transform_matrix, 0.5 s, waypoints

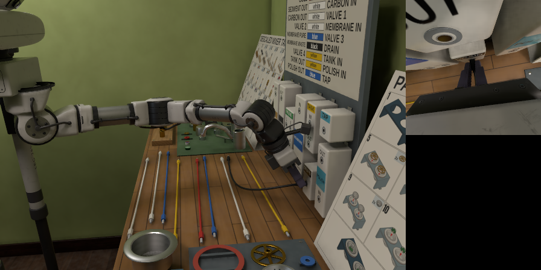R 959 -122 84, 51 0 -86, 1 -100 1, 11. Base. Camera 658 -950 505, 5 95 -31, 100 -6 -4
matrix: 0.860 0.009 0.510 0.959 0.011 -1.000 -0.001 -0.122 0.510 0.007 -0.860 0.084; gripper: 0.011
base: 0.000 0.000 0.000

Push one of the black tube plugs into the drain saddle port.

matrix: 0.864 0.007 0.503 0.956 0.007 -1.000 0.002 -0.122 0.503 0.002 -0.864 0.084; gripper: 0.021
